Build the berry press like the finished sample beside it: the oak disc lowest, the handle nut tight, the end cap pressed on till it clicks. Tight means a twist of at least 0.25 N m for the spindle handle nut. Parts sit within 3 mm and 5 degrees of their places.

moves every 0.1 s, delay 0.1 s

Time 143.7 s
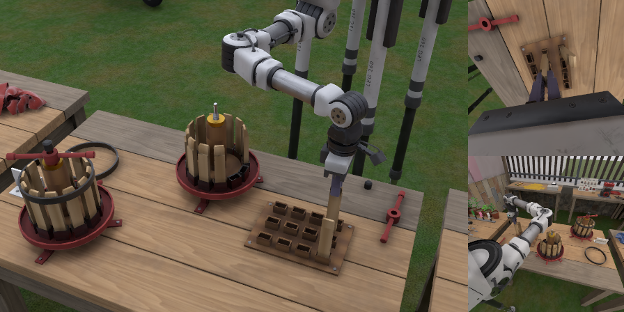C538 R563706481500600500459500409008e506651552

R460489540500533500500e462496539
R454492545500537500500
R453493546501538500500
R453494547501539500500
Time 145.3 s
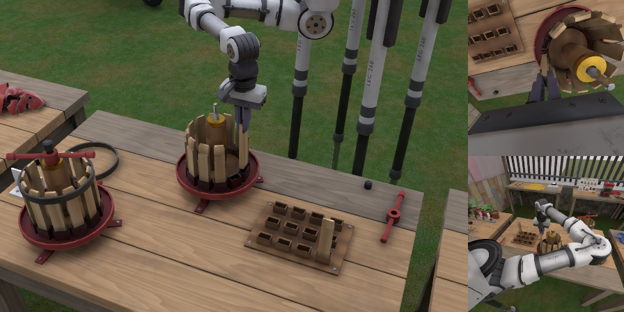C538 R508700535500600500408500539008e473646618

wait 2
R501504499
R501508499
R501511500
R500511500
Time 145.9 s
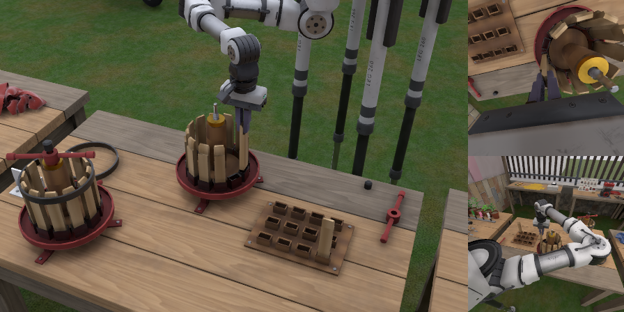C538 R509701535500600500408500539008e473646618

R500514500
R500517500
R500516500
R500513500
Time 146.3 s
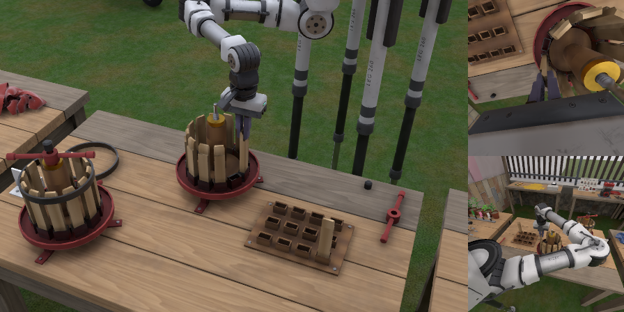C538 R509707535500600500408500539008e473649618

R500508500
hold
hold
R500500500500500500520
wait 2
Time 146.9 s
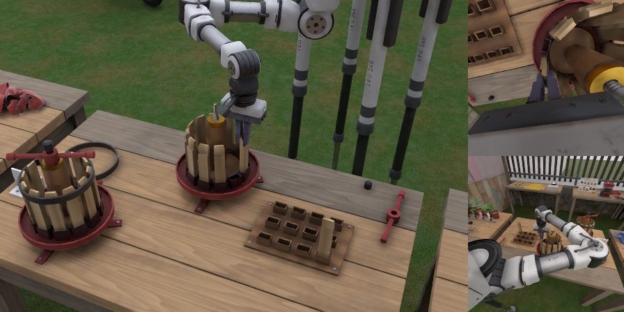C538 R509710535500600500408500539008e473651618

hold
hold
hold
hold
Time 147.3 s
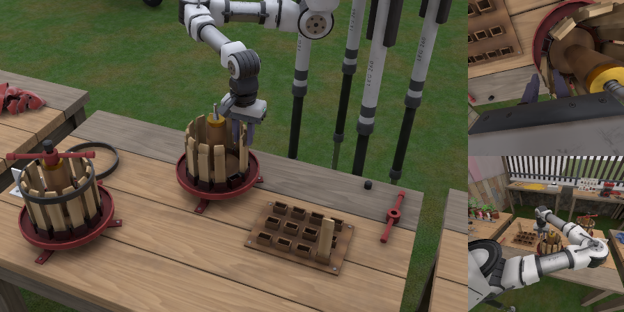C538 R509710535500600500408500539028e473651618

hold
hold
R500492500
R501483498500499500500
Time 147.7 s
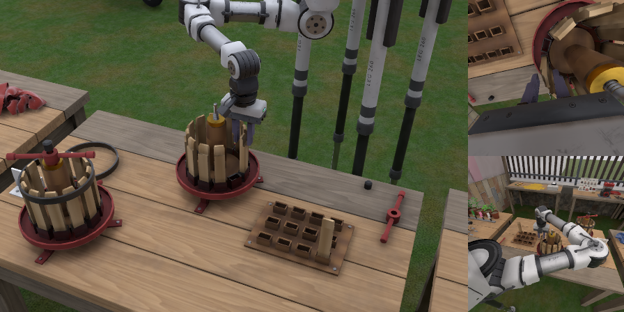C538 R509710535500600500408500539028e473651618

R506476491500494500500
R514477480500487500500
R525487465501477500500
R534499453501469500500
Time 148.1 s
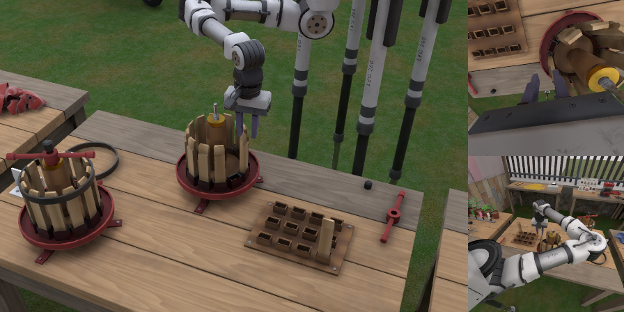C538 R512701529500600500404500527028e474647613

R538506446500465500500
R539507445499464500500
R539507445499464500500e525511437
R539507445500464500500
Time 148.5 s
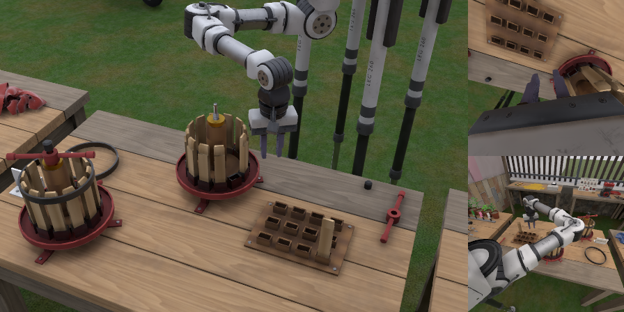C538 R528703508500600500403500478028e480647588

R539508445500464500500
R539507445499464500500
R538507445499464500500
R537507447499465500500
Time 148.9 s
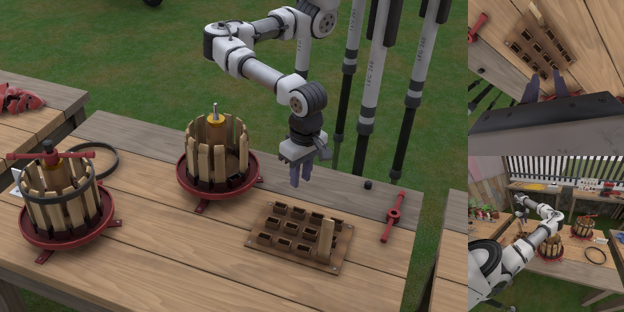C538 R544706485500600501426501433028e494651563

R533511453499469500500
R526516462499475500500
R514523477499485500500
R505527490499494500500
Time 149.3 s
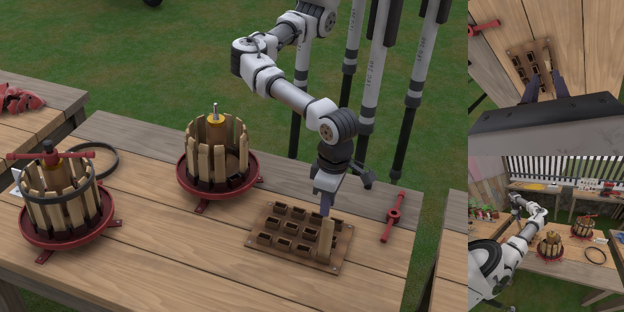C538 R557711468500600501459501409028e512653547

R499526498
R500520500
R500511500
hold
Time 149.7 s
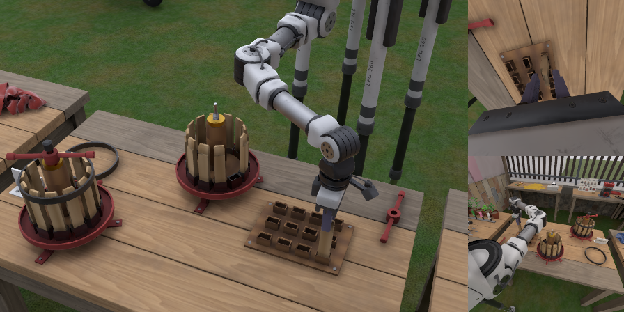C538 R558720466500600501461501408028e514658545

hold
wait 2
R500500500500500500472
hold
hold
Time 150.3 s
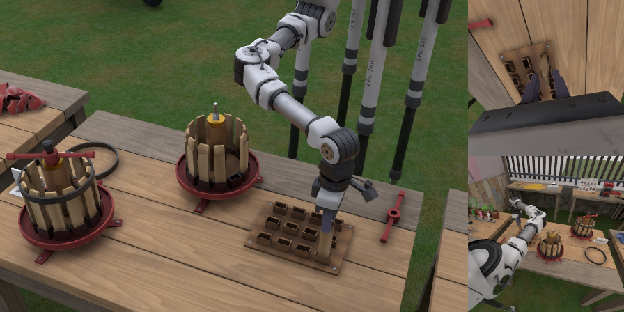C538 R558721466500600500461500408027e514659545

hold
hold
hold
R500496500
R500488500
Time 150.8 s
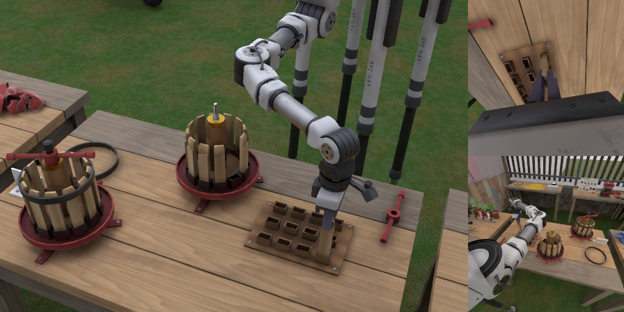C538 R558721466500600501461500408008e514659545

R500479500
R500472500
R500463500
R500454500
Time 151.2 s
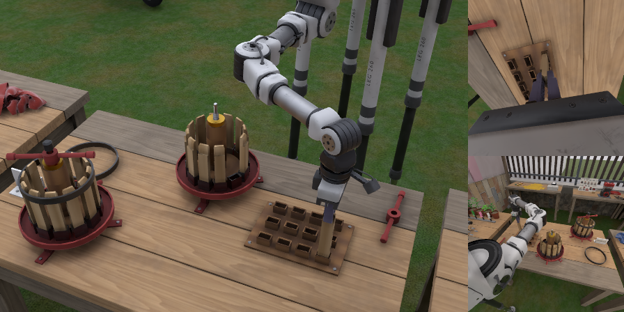C538 R558714466500600500461500408008e514655545

R495454506500506500500
R485462517500517500500
R472476530500529500500
R462489540501540500500e459495535
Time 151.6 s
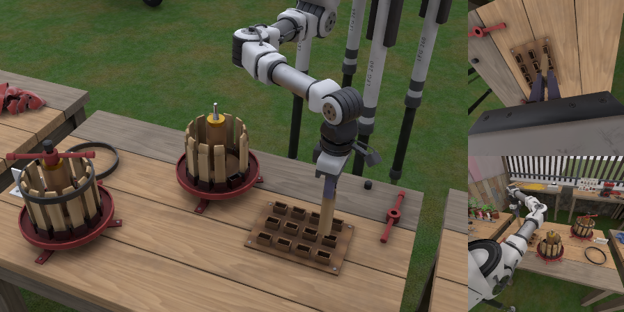C538 R555696469500600500452500412008e511646548

R458498546501546500500
R457501548501547500500
R456501548500547500500
R456500548500548500500
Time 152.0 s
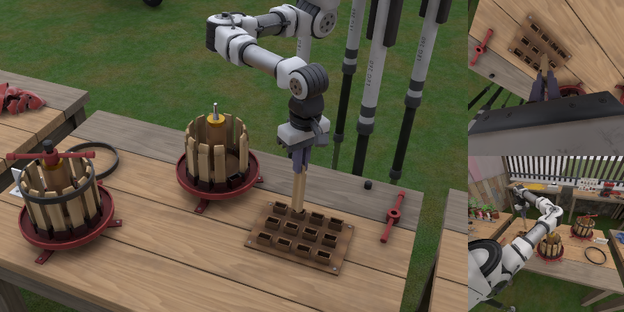C538 R539693487499600500410500455008e494644564

R456500548501548499500
R456500548501548499500
R456500547501547500500
R458500546500546500500
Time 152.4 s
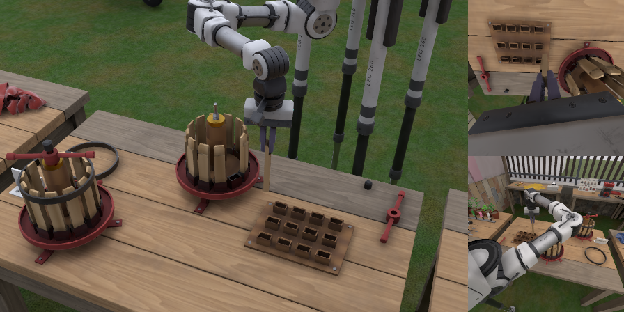C538 R521693506500600500402500522008e481641587

R462502541500541500500
R469506534501534500500e492501542
R479511524501524500500
R489516512500513500500
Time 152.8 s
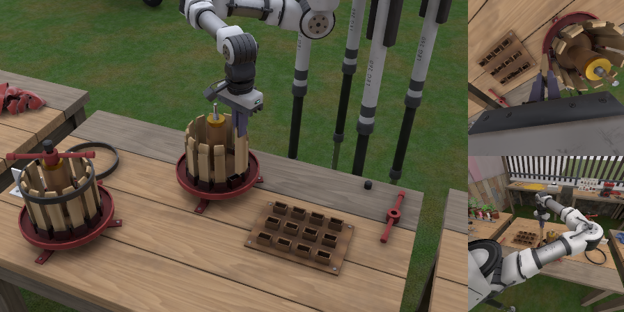C538 R505694523500600500431500572008e475640608

R496514504
R499508500
R500502500
hold
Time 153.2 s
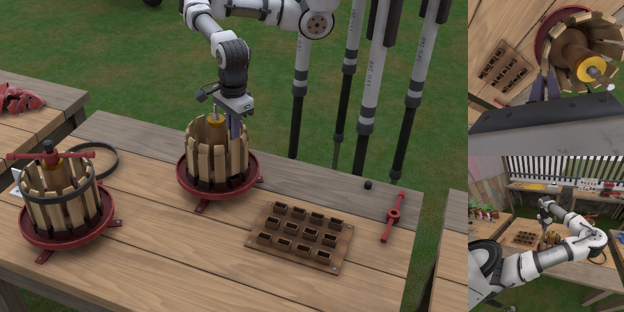C538 R502699527500600500439500580008e474642613

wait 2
R500503500
R501507500
R501511500500501500500
R500512500
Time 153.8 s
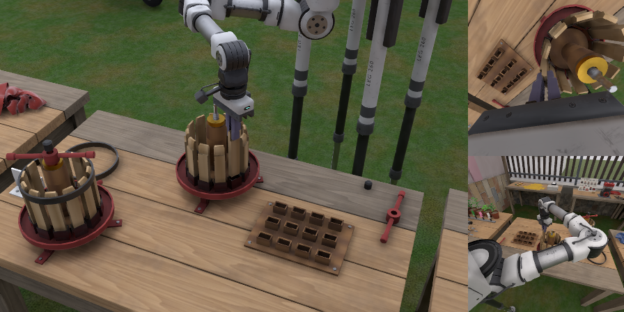C538 R502701527500600500439500579008e474643613

R500515500
R500517500
R500516500
R500513500
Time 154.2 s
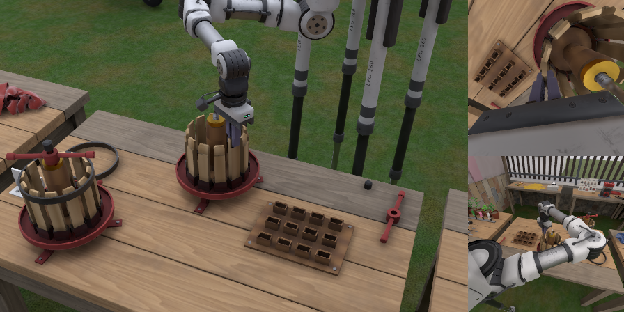C538 R502707527500600500440500580008e474645612

R500507500
R500503500
hold
hold
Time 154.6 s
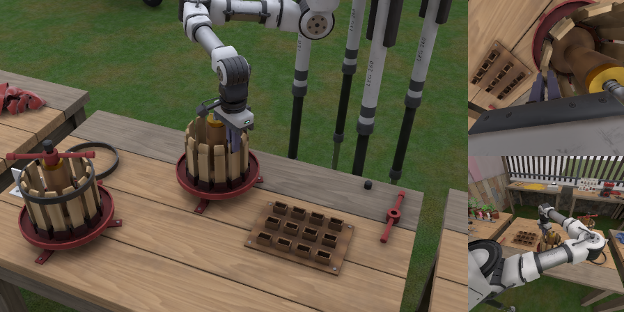C538 R502710527500600500440500580008e474647612

R500500500500500500522
hold
hold
hold
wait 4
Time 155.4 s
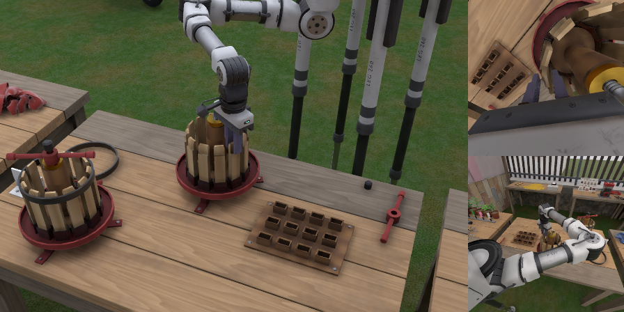C538 R502710527500600500440500580030e474647612

hold
hold
R500492500
R498483498
R488475490500499500500
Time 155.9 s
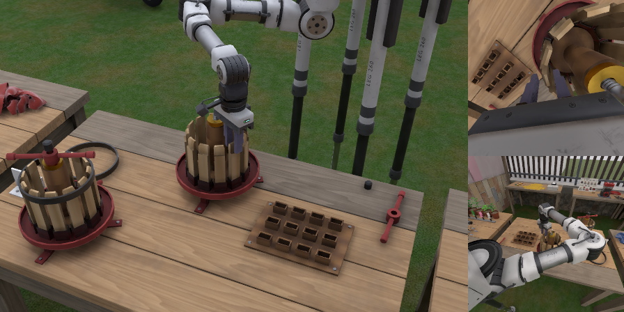C538 R502708527500600500440500580030e474647612

R477473479500497500500
R463483467500496500500
R453495462500495500500
R444508472500494501500
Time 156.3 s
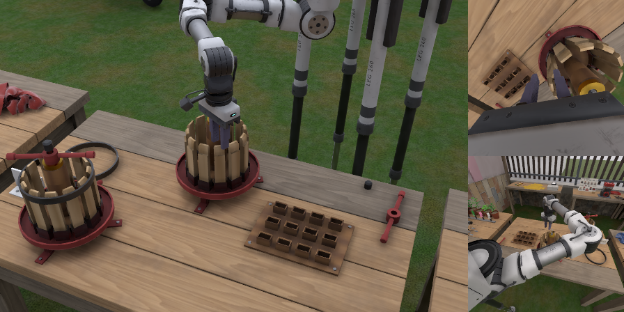C538 R491700517500600500437500577030e475643607

R439515488500492501500
R440522510500491501500
R445526526500491500500
R448528536500491500500
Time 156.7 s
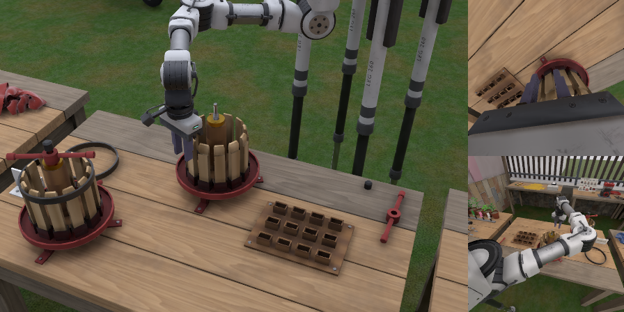C538 R468706514500600501428499570030e475647602

R449528538500490501500
R449528538499490501500
R450528538500491500500
R450527538500491500500
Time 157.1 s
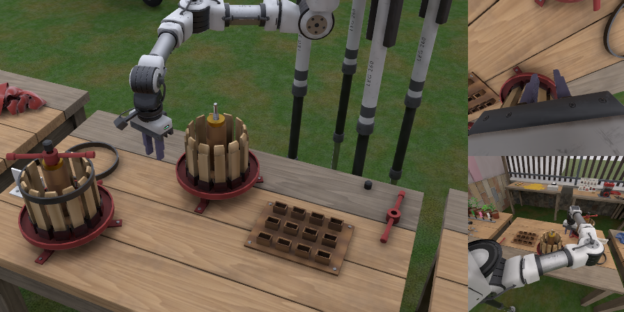C538 R447718529500600500419500559030e473653614

R451527538500491501500
R450527538500491501500
R450527538500491501500
R453526535500491500500
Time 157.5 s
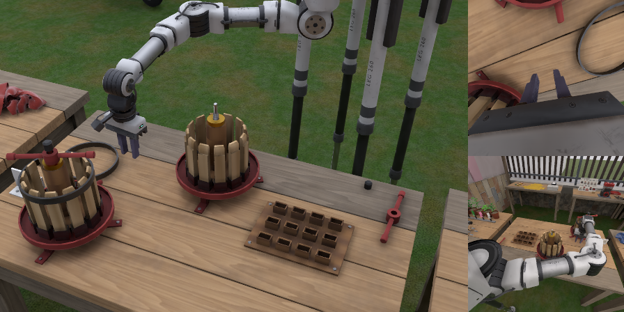C538 R426729545500600501412500548030e473660621

R458523532500492500500
R469517524500494500500
R480511515500496501500
R491505506
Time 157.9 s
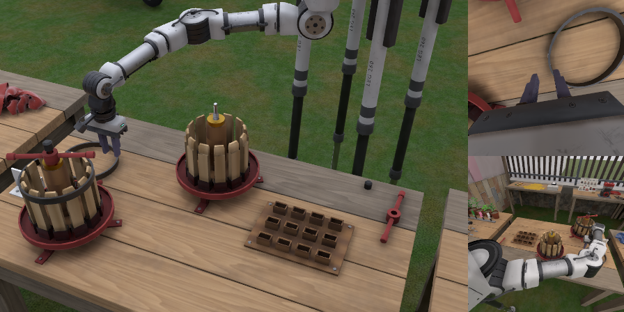C538 R411738557501600500408501539030e473665621

hold
hold
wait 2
R500508500
R501517500
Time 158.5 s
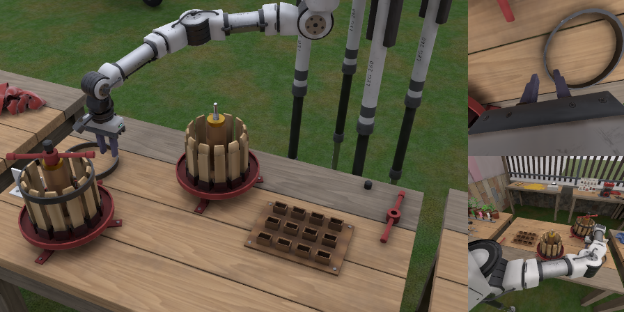C538 R409739558500600500408500538030e473666620

R501528500
R501531500
R501529500
R500521500
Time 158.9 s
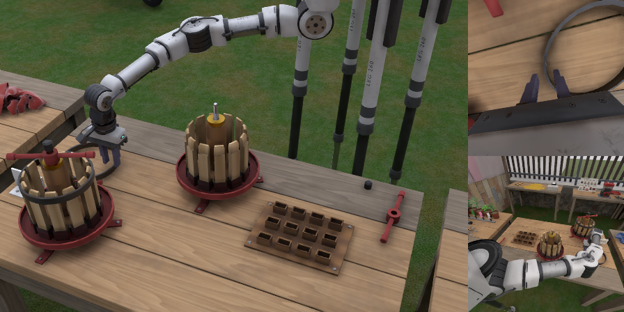C538 R410750558500600500408500539030e473671619

R500511500
R500504500
hold
R500500500
hold
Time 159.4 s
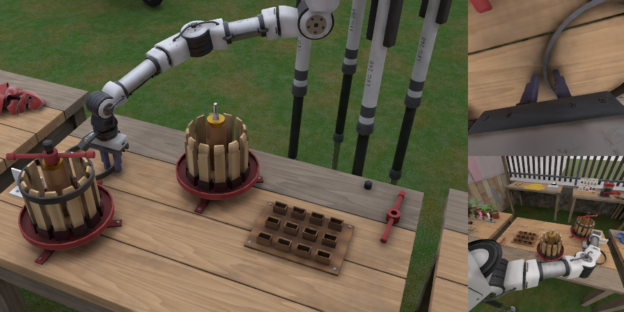C538 R410754558500600500408500538030e474674617

hold
R500500500500501500470
hold
hold
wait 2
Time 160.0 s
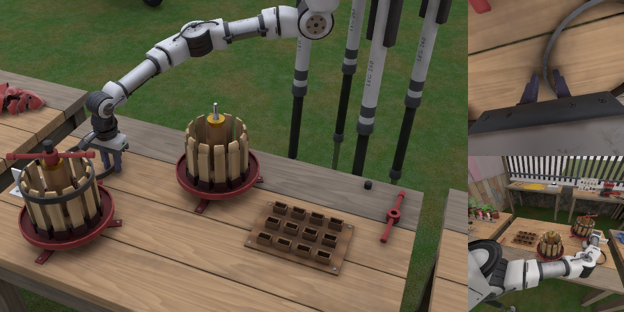C538 R410754558500600500408500539023e474674617

hold
hold
hold
R500495500
R500487500
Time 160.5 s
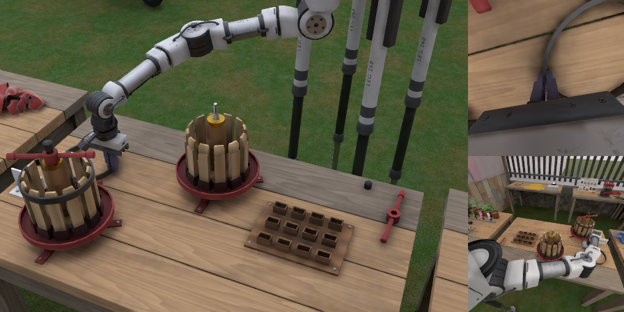C538 R410754558500600500408500539005e474674617

R503471499
R510454497
R523444494501499501500e498474524
R538446491e500475528
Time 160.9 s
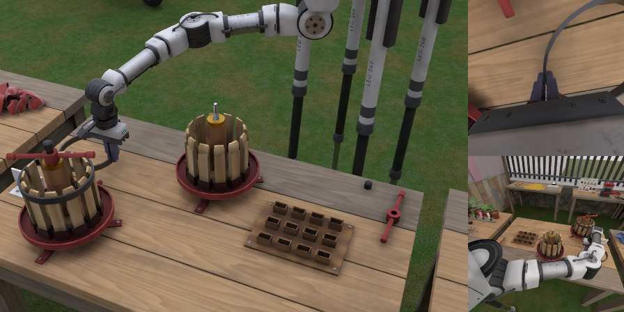C538 R412741557500600500408500539005e473668621

R548451488e501472527
R552454487
R554455487
R554454487
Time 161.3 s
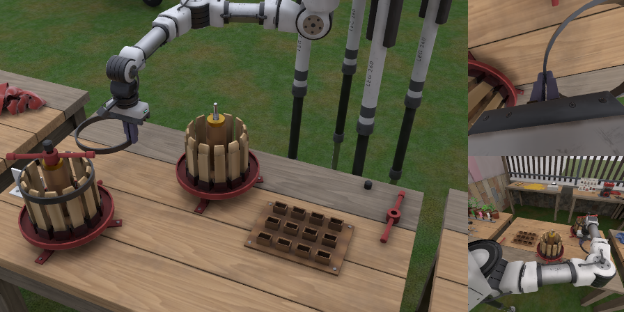C538 R432721552500600501408500539005e473658631

R554455487
R553454487
R554454486
R554454486
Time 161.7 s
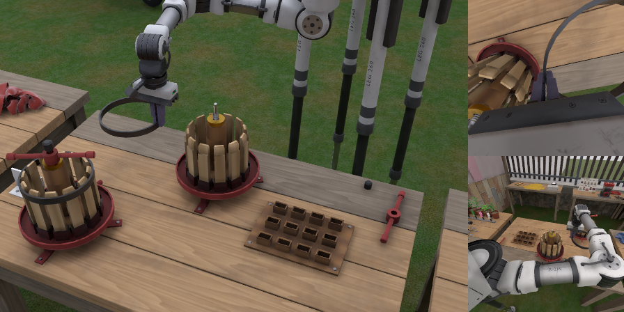C538 R454703547500600501408500539005e474647635

R554455486
R554455486
R556459486
R560465485
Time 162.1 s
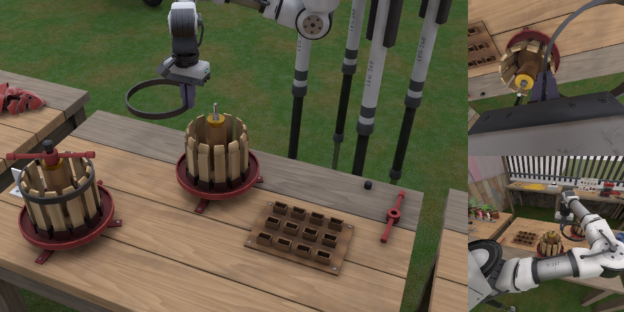C538 R475685542500600501408499539005e476636632

R564476484e503483477
R566488483
R559505485
R544523489
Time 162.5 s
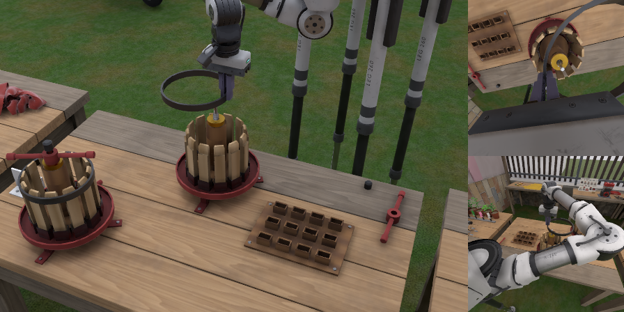C538 R501677536500600501408499539005e478628623

R526536493
R511542497
R503538499
R500530500
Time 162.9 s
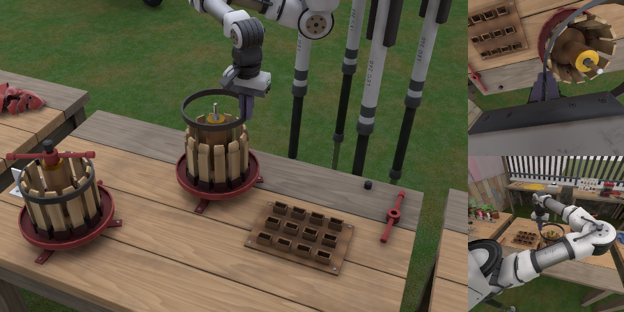C538 R511692534500600501408500539005e477632617

R500518500
R500507500
hold
hold
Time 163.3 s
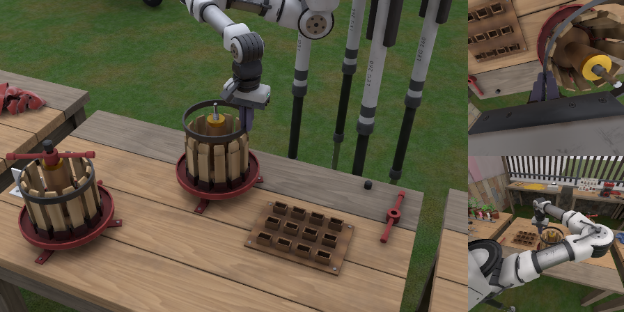C538 R511698534500600501408500539005e476635616

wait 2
R499500501499500499500
R499502501498500497500
R499505501497500496500
R500507501498500497500
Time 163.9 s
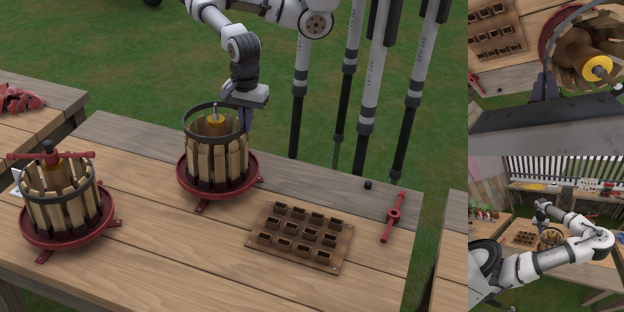C538 R511699534504600499408504539005e475637618

R500508501499500498500
R500508500499500498500
R499507500499500498500
R499505500499500498500
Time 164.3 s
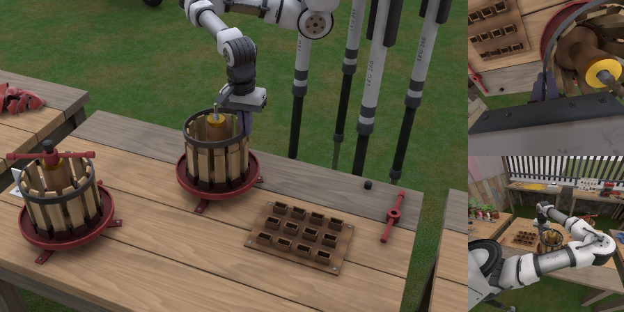C538 R511703534508600496408509538005e474641621

R500502500
R500500500
hold
hold
R500500501500500500540
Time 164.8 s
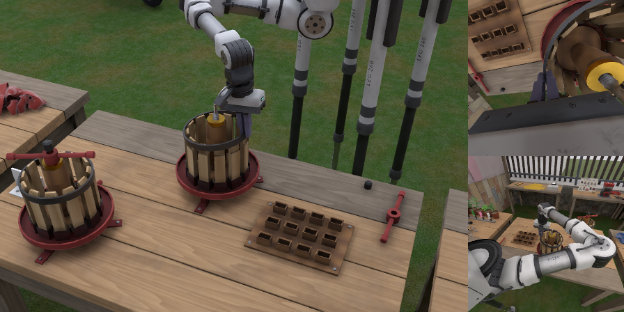C538 R511704534510599495408511538005e474643622

R500500500500500500540
R500500500500500500540
R500499500500500500540
R500500501501500500537
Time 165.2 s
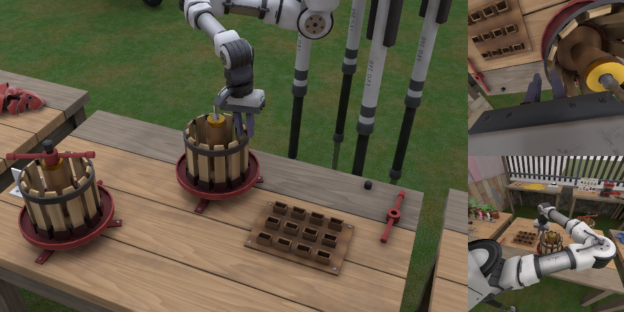C538 R511704534511599495408512538027e474643622

hold
R500500500
hold
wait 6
R500493500
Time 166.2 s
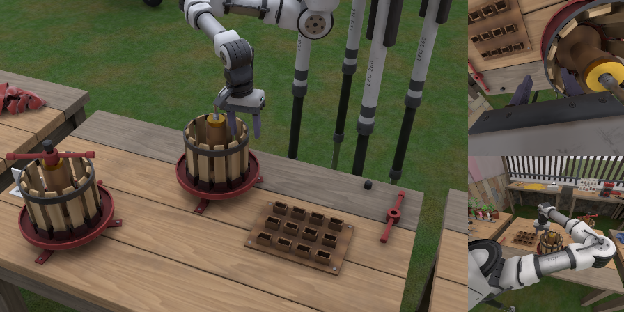C538 R511704534511599496408512538057e474643622

R501484499
R509476497
R521475493500501501500
R537493489501501501500
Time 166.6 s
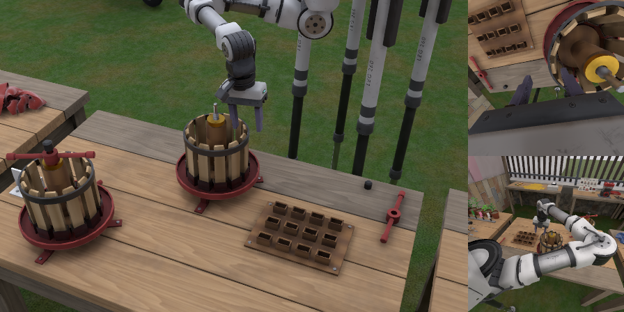C538 R513697533511599496408512539057e474640621

R549513485501501502500
R556526483501501502500e505503451
R557526483
R558526483501501501500
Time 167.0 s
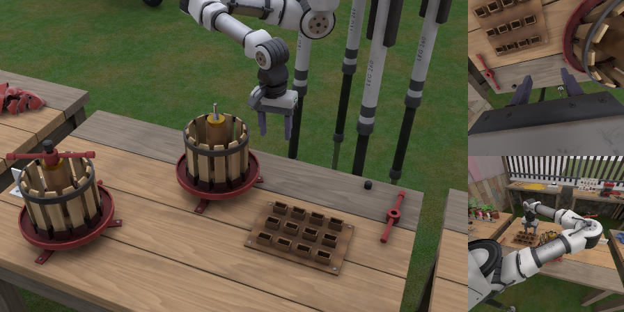C538 R533702527508600497409508540057e476637606

R557526484501501501500
R557526484501502502500
R557526483
R557526483500501501500
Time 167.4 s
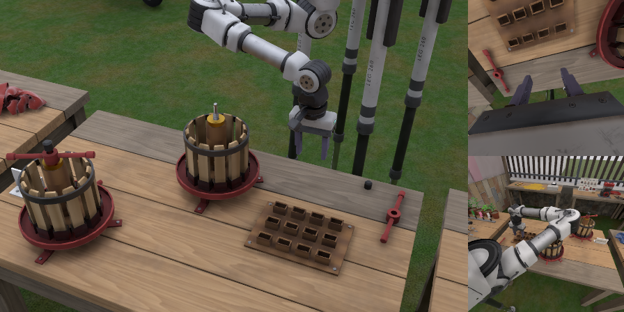C538 R556713521505600499409505542057e484639582

R557526483500501501500
R557526484501501502500
R557526484501501502500
R557526484
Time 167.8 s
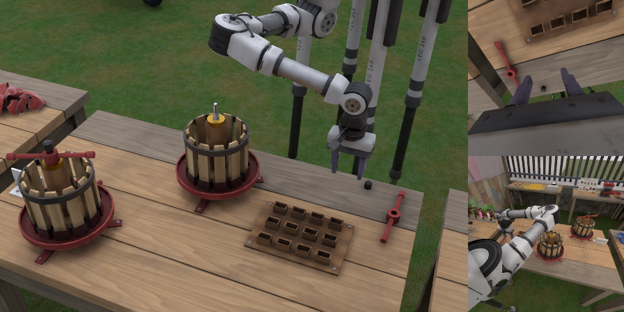C538 R580724514502600500410502543057e499644559

R556526483500501501500
R553524484500502501500
R548522486500502501500
R535516490500501501500
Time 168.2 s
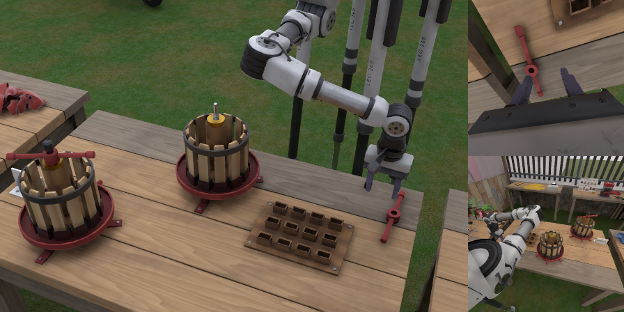C538 R602734507500600501411500545057e519651542

R522510494
R510504497
hold
hold
